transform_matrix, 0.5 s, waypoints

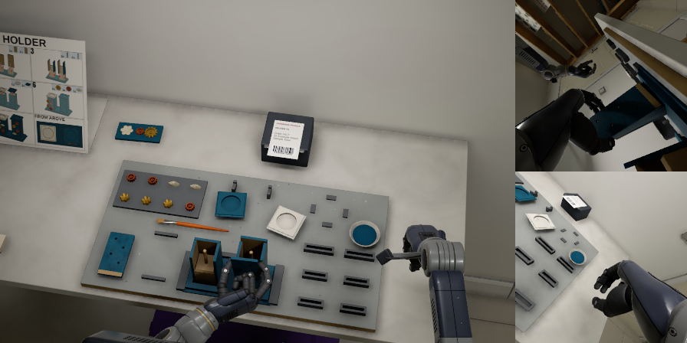R 552 -398 151, 0 0 -100, 98 18 0, 13, tips 15 33 125, 24 60 125, 6 61 125, -10 40 66, -21 39 59. L 476 -52 145, 100 1 2, -1 100 -6, 54, tips 16 -10 124, 24 -79 125, 6 -79 125, -9 -40 59, -21 -39 54. Base. Camera -309 -246 1621, 57 12 -81, 18 -98 -2
right matrix: -0.176 0.984 0.002 0.552 0.984 0.176 -0.004 -0.398 -0.004 0.001 -1.000 0.151; gripper: 0.013; thumb: 0.015 0.033 0.125; index: 0.024 0.060 0.125; middle: 0.006 0.061 0.125; ring: -0.010 0.040 0.066; little: -0.021 0.039 0.059
left matrix: 0.023 -0.006 1.000 0.476 -0.055 0.998 0.007 -0.052 -0.998 -0.055 0.022 0.145; gripper: 0.054; thumb: 0.016 -0.010 0.124; index: 0.024 -0.079 0.125; middle: 0.006 -0.079 0.125; ring: -0.009 -0.040 0.059; little: -0.021 -0.039 0.054
base: 0.000 0.000 0.000

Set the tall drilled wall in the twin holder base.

right matrix: -0.176 0.984 0.001 0.551 0.984 0.176 -0.004 -0.398 -0.004 0.000 -1.000 0.151; little: -0.021 0.039 0.058
left matrix: 0.023 -0.005 1.000 0.476 -0.056 0.998 0.006 -0.049 -0.998 -0.056 0.023 0.139; gripper: 0.039; thumb: 0.017 -0.033 0.121; index: 0.023 -0.067 0.123; middle: 0.006 -0.067 0.122; ring: -0.010 -0.040 0.058; little: -0.020 -0.038 0.054
